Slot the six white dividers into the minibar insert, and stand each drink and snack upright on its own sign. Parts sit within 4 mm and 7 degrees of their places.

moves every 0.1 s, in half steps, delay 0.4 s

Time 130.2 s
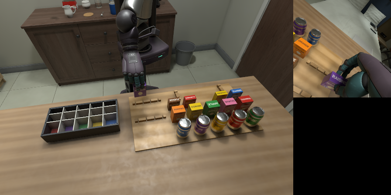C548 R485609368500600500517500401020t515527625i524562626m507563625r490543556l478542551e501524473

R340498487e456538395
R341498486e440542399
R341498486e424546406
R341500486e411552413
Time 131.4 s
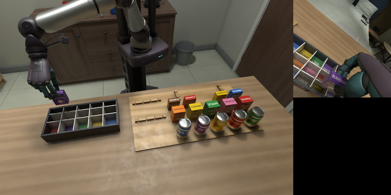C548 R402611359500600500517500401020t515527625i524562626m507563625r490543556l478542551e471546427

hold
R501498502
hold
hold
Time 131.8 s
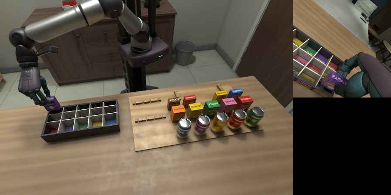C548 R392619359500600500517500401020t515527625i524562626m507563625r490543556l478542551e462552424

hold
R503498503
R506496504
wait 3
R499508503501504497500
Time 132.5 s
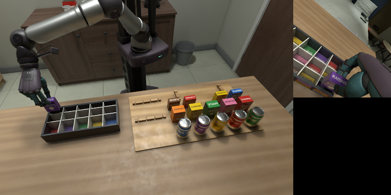C548 R392620359500600499517499401020t515527625i524562626m507563625r490543556l478542551e461552424

R497518503502506495500
R499526503502506495500
R499532503
R501544502e497516486
R501554502e496520484
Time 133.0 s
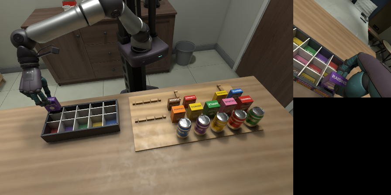C548 R393620359500600500516500401020t515527625i524562626m507563625r490543556l478542551e462552424

R502554499e496520484
R503546501e496516489
R501530502
R501516502
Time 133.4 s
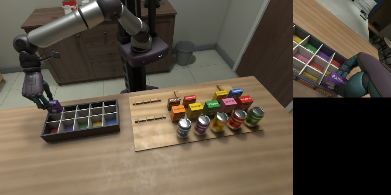C548 R392626359503600501513500401020t515527625i524562626m507563625r490543556l478542551e461554422

R501506502
hold
hold
Rt501506499i500497499m499497499
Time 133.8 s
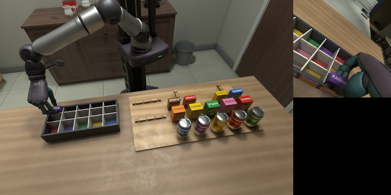C548 R392635359503600501514500401020t515527625i524562626m507563625r490543556l478542551e460557420

R501496502t500501500i500500501m500500501
R501480504t500498500i500502500m500502500
R503462503t500496500i500504500m500504500
R522438506t500490499i500513498m500511499r500499502l500499501
R549428509t500492500i499511499m500509500r500497503l501498505
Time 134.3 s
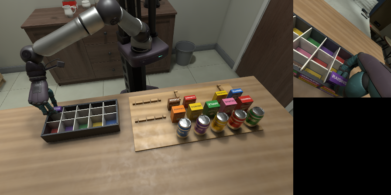C548 R392635359503600501514500401021t515527625i524562626m506563625r490543556l478542551e460557420

R589444512t500497500r500498506l500499504e575442530
R623470516t500501500i500501500r500499504l501498504e597438537
R645492518t500502500l500499504e605438546
R650498520r500500502l501499504e602440556
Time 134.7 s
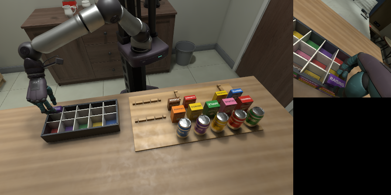C548 R393630359503600501514500401031t515522625i524568626m506568626r490542556l478542551e461555422

R652500519t500501500r500500502l500500503e593444566
R651498522500498500500r500500502e585448574
R653498521r500500502e576454582
R651498522r500500502e566458585
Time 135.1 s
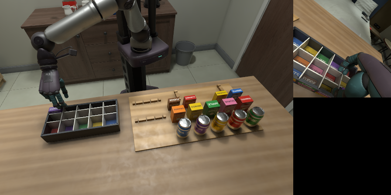C548 R412623361502600500513500401041t515519624i524574625m506574626r490540561l479539556e477544428

R652500519r500500502
R650500520
R650500520500498500500
R650498520
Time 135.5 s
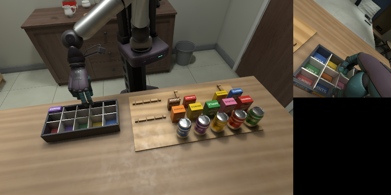C548 R439623364502600500514500401040t515519624i524574625m506574626r490540564l478539559e492535440

R650498520501498502500e527484573
R650498520e528490564
R651500517e533496556
R651500517500498500500e536500548
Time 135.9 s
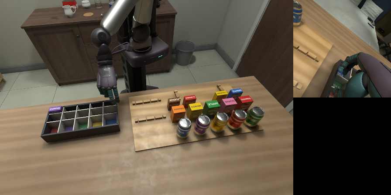C548 R466623366502600500514500401040t515519624i524574625m506574626r490540566l478539559e501528456

R650500520e549506541
R650498520e561512538
R650498520e575520537
R652498519500498500500e584530538
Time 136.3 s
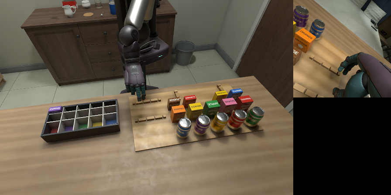C548 R492623369501600500515500401040t515519624i524574625m506574626r490540566l478539559e506526468

R652500519e590536537
R651498517e591544539
R649498518e590550537
R647498519500498500500e588556536
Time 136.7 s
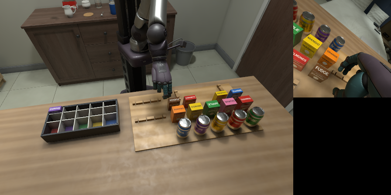C548 R519623372501600500516500401040t515519624i524574625m506574626r490540566l478539559e516528475

R647500519
R647502519
R637508519
R621516516
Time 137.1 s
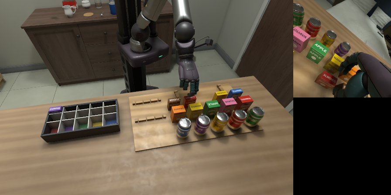C548 R546623375500600500516500401040t515519624i524574625m506574626r490540566l478539559e532535482

R584526512
R550530506
R520520503
hold
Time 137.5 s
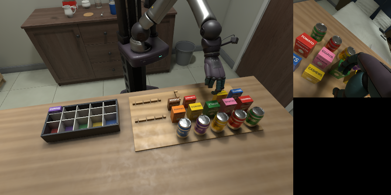C548 R572624378500600500517500401040t515519624i524574625m506574626r490540566l478539559e546546487

hold
hold
hold
hold
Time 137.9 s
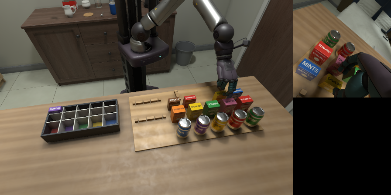C548 R584629379500600500517500401040t515519624i524574625m506574626r490540566l478539559e552552487

R496500500
R493500499
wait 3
R497514503t500505500i500495500m500495500
R497528503m500494500e512514502
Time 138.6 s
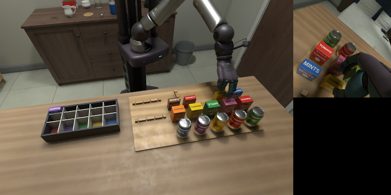C548 R584629379500600500517500401040t515519624i524574625m506574626r490540566l478539559e552552487

R497534503t500505500i500495500m500494500
R497528503t500505500i500495500m500494500
Rt500504500i500495500m500494500
R496506501t500504500i500495500m500494500
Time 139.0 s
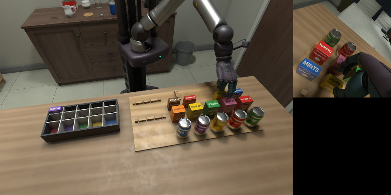C548 R584630379500600500517500402035t515522624i524571625m506571626r490540566l478539559e552552487

Rt499500500i500495500m500499500
Rt500501500i500499500m500498499
R498500501t500506498i499498499m500496498
Rt501512497i499497499m500494498r500500497l501500498
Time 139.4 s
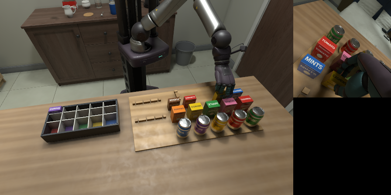C548 R584635379500600500517500401023t515527625i524565625m506564626r490540566l478539559e554554487

Rt501512497i499496499
R498496501r500500497l501501497
R498480501m499494498r500500497
R496458500r500500497l500500498
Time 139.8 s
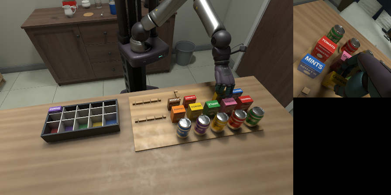C548 R584635379500600500517500401022t515527624i524564625m507563626r490540566l478539559e554554487

R482428499i499495499r500500497l500500498
R462406498
R424408494r500501497l500501498
R390424490e439442503
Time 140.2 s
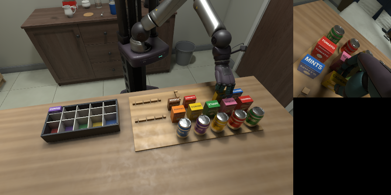C548 R584634379500600500517500401021t515528624i524564626m506563626r490540562l479540556e554554487

R363454486l500501498
R352478486r499501498l500501498
R347494484
R345498484
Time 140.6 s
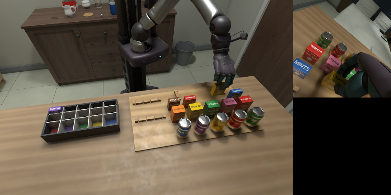C548 R576619378500600500517500401021t515528624i523564626m506563626r490540558l479540553e548547488

R345500484t500510498r500502499
R346500486e418460472
R348500485
R347498484
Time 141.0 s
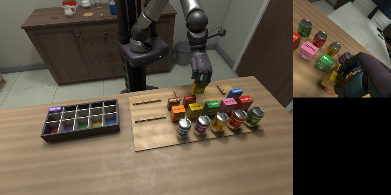C548 R550615376500600500517500401021t515528624i523564626m506563626r490541556l478542551e534536486

R345498484
R345498484
R346498486
R348498485e468498457
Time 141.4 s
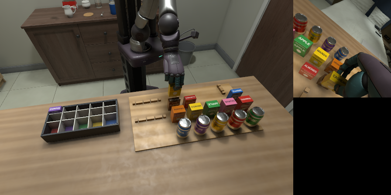C548 R524615373500600500517500402021t515528624i523563626m506563626r490543556l478542551e519529481

R347498484e483504447
R347498484e491510435
R345498484498500501500e489514425
R345498484
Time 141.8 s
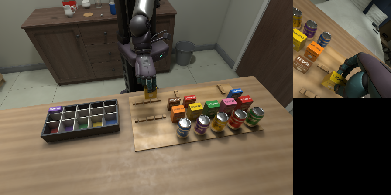C548 R497615371500600500517500402021t515528624i523563626m506563626r490543556l478542551e505525476

R345500484
R345500484
R343500485
R343498485e442540403
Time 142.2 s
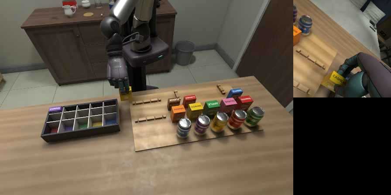C548 R470615368500600500517500402021t515528624i523563626m506563626r490543556l478542551e503526465

R346500486e432546406
R348502487e421550415
R359508487e415552426
R375516490e418550440
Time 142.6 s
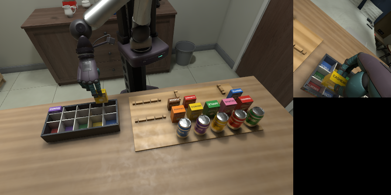C548 R443615365500600500518500402021t515528624i523563626m506563626r490543556l478542551e497531448

R412524494e437540456
R445528498e459528473
R477520501
R492510501
